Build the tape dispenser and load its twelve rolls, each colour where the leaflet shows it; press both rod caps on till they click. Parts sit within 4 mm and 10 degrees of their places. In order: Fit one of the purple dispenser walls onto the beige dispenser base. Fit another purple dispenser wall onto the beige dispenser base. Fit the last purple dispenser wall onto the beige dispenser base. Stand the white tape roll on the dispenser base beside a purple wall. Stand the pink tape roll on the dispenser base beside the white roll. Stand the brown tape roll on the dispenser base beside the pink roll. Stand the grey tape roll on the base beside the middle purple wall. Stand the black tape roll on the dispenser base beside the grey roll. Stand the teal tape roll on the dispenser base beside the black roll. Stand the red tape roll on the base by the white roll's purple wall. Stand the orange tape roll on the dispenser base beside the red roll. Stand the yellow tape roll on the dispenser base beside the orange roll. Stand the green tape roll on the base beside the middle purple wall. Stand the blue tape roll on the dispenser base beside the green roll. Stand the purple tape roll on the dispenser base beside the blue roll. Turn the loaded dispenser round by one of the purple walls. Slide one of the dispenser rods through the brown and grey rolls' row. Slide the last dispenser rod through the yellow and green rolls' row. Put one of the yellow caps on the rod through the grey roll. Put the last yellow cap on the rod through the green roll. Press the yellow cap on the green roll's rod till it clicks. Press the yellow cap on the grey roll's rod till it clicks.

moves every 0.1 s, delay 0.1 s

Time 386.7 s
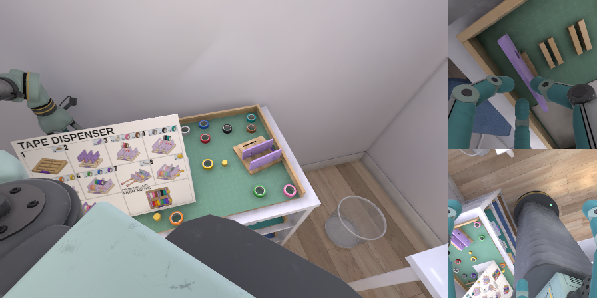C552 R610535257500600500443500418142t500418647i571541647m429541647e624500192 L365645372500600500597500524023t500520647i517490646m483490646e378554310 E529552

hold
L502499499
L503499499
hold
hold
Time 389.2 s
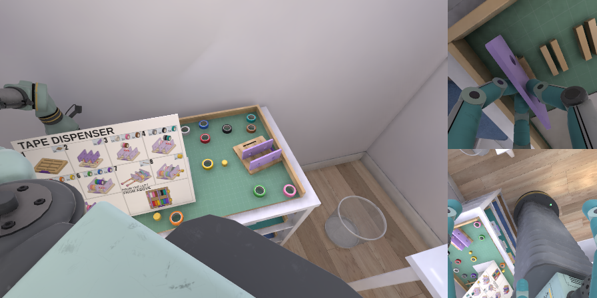C552 R610535257500600500443500418142t500418647i571541647m429541647e624500192 L366653372500600500597500525006t500513647i510494646m494495646e380557313 E529552

Lt500463472i461523459m536523459
Lt500461467i461524453m538524452
Lt500463468
Lt500463469
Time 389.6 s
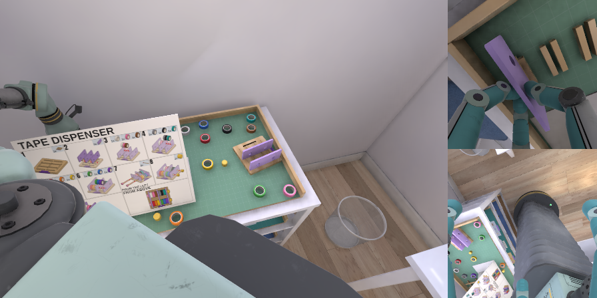C552 R610535257500600500443500418142t500418647i571541647m429541647e624500192 L366653372501600500597500525000t500510645i505495644m496495644e380557313 E529552

hold
hold
L500487499
L500474499
L500458499
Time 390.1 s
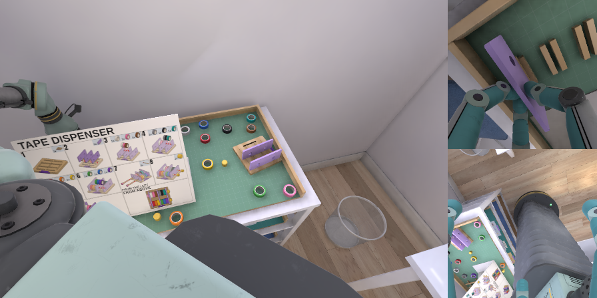C552 R610535257500600500443500418142t500418647i571541647m429541647e624500192 L366650371500600500597500525000t500510645i505494644m496494644e379556312 E529552

L504451498500501500500
L518456500500505500500
L536469502500509500500
L552484504500512500500
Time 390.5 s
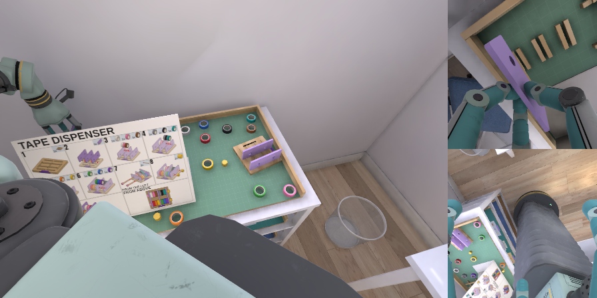C552 R610535257500600500443500418142t500418647i571541647m429541647e624500192 L372635372500600500598500520000t500510645i505494644m496494644e375552306 E529552

L559493505500514500500
L561498505500515500500
L562499505500515500500
L561499504500515500500
